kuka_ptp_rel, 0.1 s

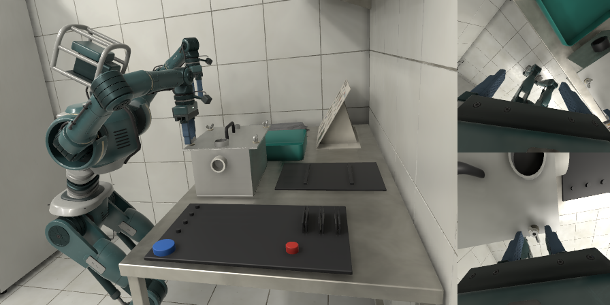R joints 126 29 -102 106 -59 89 78, 386 -83 194, 0 0 -100, -9 -100 0, 44. L joints 158 64 -119 106 -54 114 -108, 327 330 302, 0 0 -100, 49 -87 0, 110. Torso joints 265. Base. Camera 702 -1213 464, -16 95 -27, 99 14 -10

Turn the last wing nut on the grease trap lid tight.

R: PTP_REL {A1 0.29, A2 -0.35, A3 0.32, A4 -0.82, A5 0.43, A6 0.60, A7 -0.26}
